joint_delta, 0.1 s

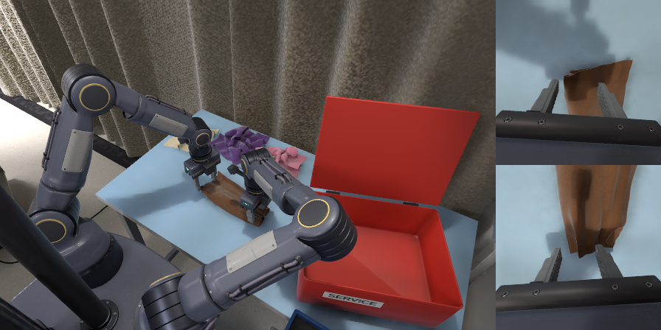R joints 29 48 55 106 -64 69 -35, 448 -155 55, 1 0 -100, 100 1 1, 51. L joints -34 44 -18 98 -9 46 103, 462 56 54, 1 0 -100, 97 -25 1, 58. Torso joints 515. Base. Camera -55 -451 868, 58 38 -72, 55 -84 0

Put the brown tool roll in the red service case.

R500504495503495494503500 L492506484503518488549500 B500500500
